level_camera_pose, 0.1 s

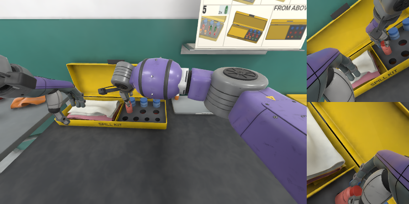R -132 327 415, 6 100 7, -35 -5 93, 17, tips 16 29 124, 24 60 125, 7 63 125, -10 43 56. L -253 225 238, 0 100 0, -1 0 -100, 60, tips 15 -9 124, 21 -84 125, 4 -84 125, -13 -85 121. Base. Head 0 38. Camera 417, 0 62 79, 100 0 0
R467582354506600507465495593017t500500500i500500500m500500500r500500500 L437556309500600500499500400060t500500500i500500500m500500500r500500500 B500500500 E500500

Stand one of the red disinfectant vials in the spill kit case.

R467583354506600507465495593002t501510498i499494498m500495498
